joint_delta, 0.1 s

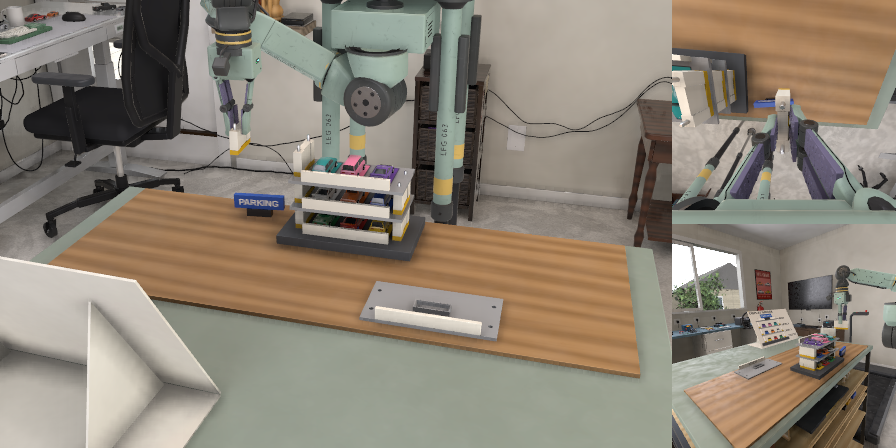R joints 98 112 -59 117 -56 105 25, 522 -189 204, 0 -1 -100, 7 -100 1, 13. Torso joints 619. Base. Camera 1725 356 646, -86 -26 -45, -28 96 -1

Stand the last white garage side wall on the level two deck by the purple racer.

R413507561502547536635495 B500500500
